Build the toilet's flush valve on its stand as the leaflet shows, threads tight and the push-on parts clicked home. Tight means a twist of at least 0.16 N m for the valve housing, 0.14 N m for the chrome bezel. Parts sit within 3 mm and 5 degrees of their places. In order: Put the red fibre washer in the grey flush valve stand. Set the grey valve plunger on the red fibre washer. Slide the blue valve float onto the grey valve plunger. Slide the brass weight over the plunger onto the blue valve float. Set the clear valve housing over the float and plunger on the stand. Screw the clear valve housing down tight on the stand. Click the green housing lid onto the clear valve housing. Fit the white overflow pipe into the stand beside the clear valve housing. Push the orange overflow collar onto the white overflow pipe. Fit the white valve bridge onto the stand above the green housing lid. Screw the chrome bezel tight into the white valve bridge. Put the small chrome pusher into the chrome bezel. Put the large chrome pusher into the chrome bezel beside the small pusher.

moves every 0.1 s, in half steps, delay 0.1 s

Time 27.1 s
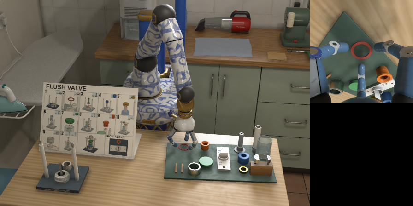C531 R531773617500600500599500515058t500463639i532518639m468518638e510640653

R500500500500582498500
R500500500500580498500
R500500500500564500500
R500500500500546500500
R500508500500526500500
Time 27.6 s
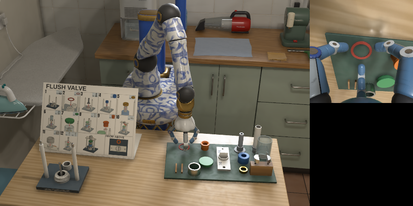C531 R530773617500600500586500450058t500463639i532518639m468518638e514640655

R500516500e513510493
R500512500e509508494
Re504502497
Rt500501500
hold
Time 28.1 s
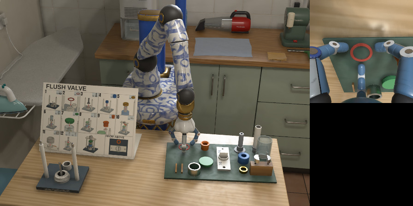C531 R530775617500600500582500443058t500463639i532518639m468518638e517642654

Rt500501499i499499499m501499499
R500502500i499499498
R500504500t500502497i498499496m502499497
R500504500t500502499i498499499m503499499
R500504500t500503500i496498500m504498499
R500504500t500503500i495497500m505497499
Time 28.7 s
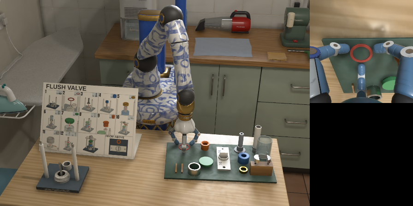C531 R531776617500600500582500443052t500466636i530517636m471517636e517642654

Ri497498499m503498499
R502506498t500503499i497499498m503498498
R500506500t500502499i498499498
R500506500t500502499m501499498
Rt500505497i496498496m504497496
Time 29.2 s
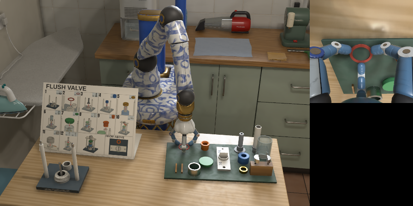C531 R530777617500600500583500443043t500469634i525514634m475514634e517642654

hold
R500504500i496498497m504498497
hold
hold
R500500498
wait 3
R500482500
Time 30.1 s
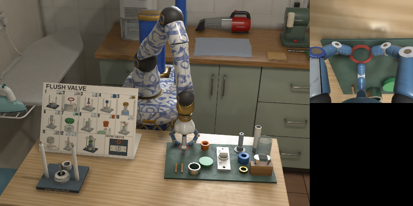C531 R530777617500600500583500444042t500471633i525515632m475514632e517643653

R500458500
R500434502
R500416502
R498406500
R493402497502500500500
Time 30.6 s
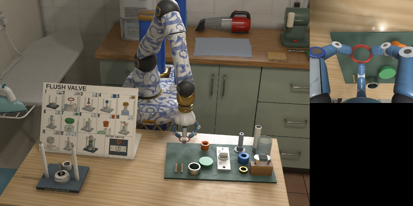C531 R531764617500600499583500444042t500471633i525515632m475514632e512636662

R482404491
R467410486
R445422476
R425440467
R409460460500502502500
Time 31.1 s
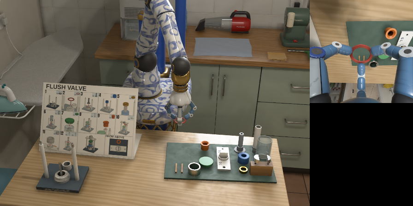C531 R523740614500600500583500444042t500471633i525514632m475514632e501628675

R402476457
R400484456
R399486458
R399486458500502502500
R400486458e494512467
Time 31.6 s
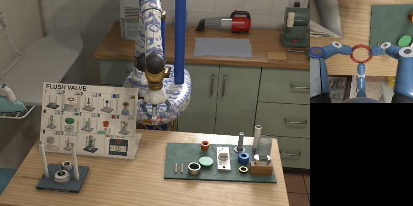C531 R498732603500600500582500443042t500471633i525514632m475514632e495628673

R400488456
R400488458498502502500
R399486458
R400486458
R402486457
